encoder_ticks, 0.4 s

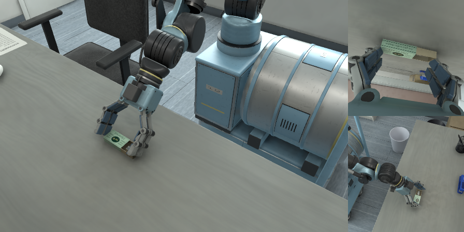R joints -99 30 133 -12 43 15, 150 849 28, 1 75 -66, -100 1 0, 101. Camera -261 1148 575, 45 -57 -69, -79 -61 -1
917,2389,3566,1914,2534,2216,101

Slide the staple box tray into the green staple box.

925,2380,3563,1921,2537,2203,83
